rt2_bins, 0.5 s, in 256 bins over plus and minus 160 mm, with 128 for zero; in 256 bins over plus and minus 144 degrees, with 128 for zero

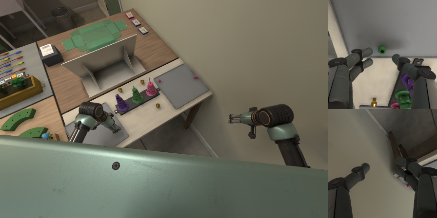R 401 -340 171, 30 0 -95, 0 100 0, 48, tips 0 -33 146, 12 32 146, -12 32 147. L 349 316 54, 8 -9 -99, 75 66 0, 36, tips 0 27 146, 12 -26 146, -12 -26 146. Base. Camera 113 6 815, 44 5 -90, 10 -99 0

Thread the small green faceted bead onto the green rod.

0 128 128 128 128 128 128 157 128 128 128 128 128 128 128 128 128 128 128 108 128 128 128 216 128 122 128 128 132 128 128 133 128 128 128 128
